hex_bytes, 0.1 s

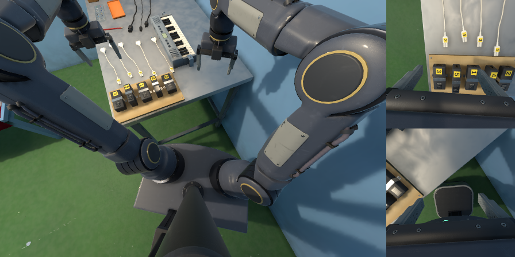R 83 394 410, 0 100 0, 98 0 -19, 110. L -370 397 466, 0 100 0, 94 0 35, 110. Camera 571, 0 93 36, 100 0 0

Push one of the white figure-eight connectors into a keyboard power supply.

80080080080080080000082A83980B7F281560F000
